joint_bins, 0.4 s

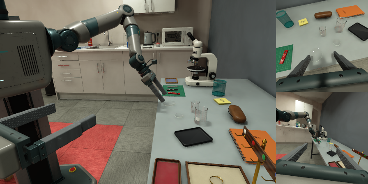R joints 44 20 -21 87 -64 84 -57, 609 -31 281, -21 97 -7, 98 21 1, 128. L joints 2 110 -48 130 -162 41 111, 420 615 74, 52 29 -80, 49 -87 0, 103. Torso joints 658. Camera 977 -181 466, -65 68 -35, 73 68 -4

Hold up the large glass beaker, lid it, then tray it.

128 128 128 127 128 128 127 255 153 122 105 120 132 123 114 205 129
